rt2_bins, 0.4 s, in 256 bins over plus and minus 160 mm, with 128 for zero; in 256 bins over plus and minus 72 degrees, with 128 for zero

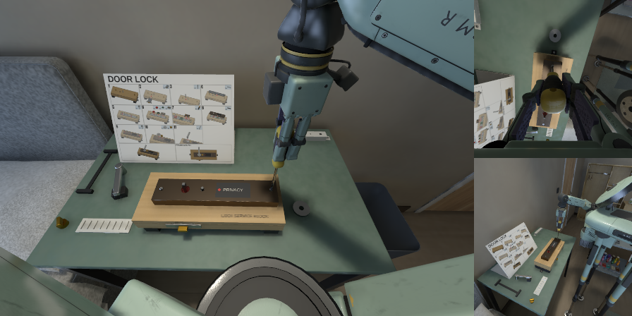R 505 46 280, 0 0 -100, -87 -49 0, 31. Base. Head 22 48. Camera 230 30 533, 62 25 -74, 37 -93 0

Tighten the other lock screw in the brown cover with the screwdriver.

0 129 127 129 127 128 211 255 128 128 128 128 128
